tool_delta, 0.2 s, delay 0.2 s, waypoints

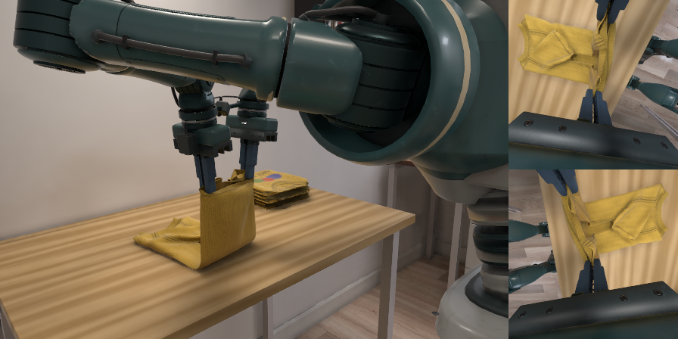R -20 209 845, -11 99 -9, -77 -2 64, 4. L -95 208 743, 6 99 13, 76 4 -65, 4. Base. Camera 1186, -1 23 97, 100 2 0

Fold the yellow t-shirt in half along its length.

R500546496496501500501 L501454497498500500501 B500500500
